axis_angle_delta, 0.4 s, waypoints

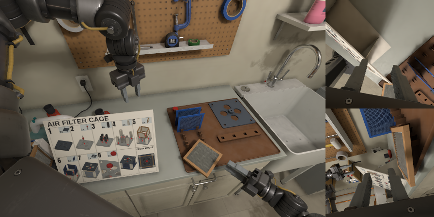R 470 -105 988, 29 96 -4, -2 -3 -100, 31. L 476 326 1202, 0 2 -100, 92 -39 0, 44. Base. Head 25 46. Camera 124 33 1589, 63 29 -72, 42 -91 0

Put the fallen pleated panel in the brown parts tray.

right position: 0.4 1.3 -6.0; rotation: 0.69 -0.71 -0.13 0.6
left position: 0.0 0.0 0.0
base: 0.0 0.0 0.0
head: -0.1 0.1
